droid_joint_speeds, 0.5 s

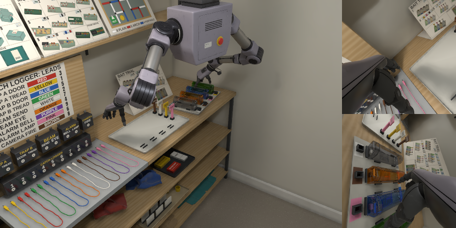R joints -26 42 107 55 -43 -66, 353 -434 128, 28 -28 -92, 49 86 -11, 72, tips 15 -12 123, 26 105 124, 5 44 74, -11 40 66, -27 38 60. L joints -57 49 129 -5 -36 52, 245 377 204, 0 0 -100, -100 0 0, 96, tips 15 12 123, 26 -105 124, 5 -106 125, -16 -106 122, -40 -102 103. Torso joints 793. Base. Camera -1051 1169 1060, 65 -59 -49, -68 -73 -2

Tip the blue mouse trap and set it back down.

[0.67, -0.02, -0.60, 0.72, -1.07, -1.34, 0.26, 0.000, 0.000, 0.000, 0.000, 0.000, 0.000, 0.000, 0.000, 0.000, 0.000, 0.000, 0.000, 0.000, 0.000, 0.000, 0.00, 0.00, 0.00, 0.00, 0.00, 0.00, 0.00, 0.000, 0.000, 0.000, 0.000, 0.000, 0.000, 0.000, 0.000, 0.000, 0.000, 0.000, 0.000, 0.000, 0.000, 0.000, 0.000, 0.000, 0.000, 0.000]
